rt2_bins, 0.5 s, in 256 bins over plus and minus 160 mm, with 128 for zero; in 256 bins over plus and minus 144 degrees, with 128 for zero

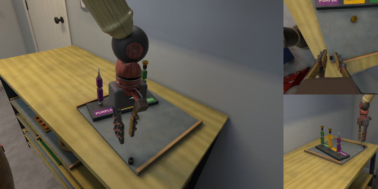R 422 -335 105, 0 1 -100, 87 -50 0, 28. Base. Camera 107 -547 496, 74 40 -54, 51 -85 8

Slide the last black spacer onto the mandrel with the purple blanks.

0 114 102 103 128 128 128 202 128 128 128
